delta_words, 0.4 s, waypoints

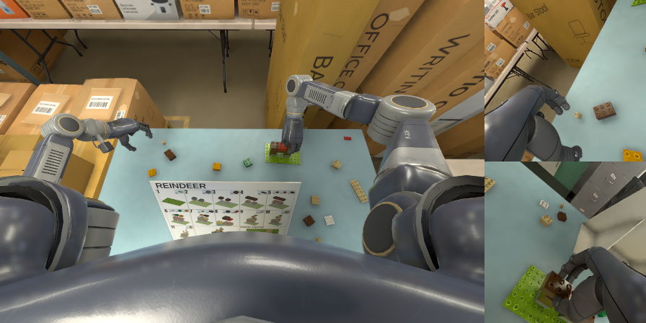R 205 638 355, 1 100 -1, -3 -1 -100, 25, tips 15 25 124, 24 66 125, 6 65 125, -11 43 56, -22 42 51. L -399 595 350, 0 100 0, -57 0 -82, 60, tips 15 -9 124, 24 -84 126, 6 -84 125, -10 -40 66, -22 -39 59. Base. Head 0 66. Camera 1508, 0 91 40, 100 0 0

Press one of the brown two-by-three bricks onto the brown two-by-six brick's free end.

R left 2 down 4 tipaway 0 close 15t503532488i497484494m499482492r500500500l500500500 L right 0t500500500i500501500m500500500r500500499l500500500 B500500500
